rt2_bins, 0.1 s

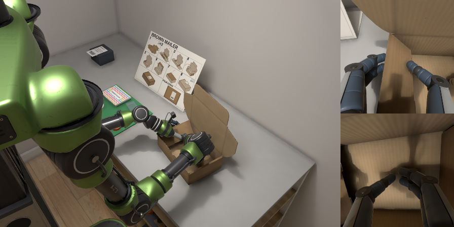R 558 -30 823, 21 10 -97, -2 -99 -11, 5, tips 0 -12 145, 12 11 146, -12 11 147. L 582 113 855, 79 2 -61, -3 -100 -6, 39, tips 0 28 145, 12 -28 147, -12 -29 146. Base. Camera 28 -652 1839, 40 62 -68, 84 -54 0

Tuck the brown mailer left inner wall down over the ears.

0 128 128 128 128 128 128 223 128 128 128 128 128 128 128 128 128 128 129 126 130 128 128 176 128 128 128 128 128 128 128 130 128 128 128 128
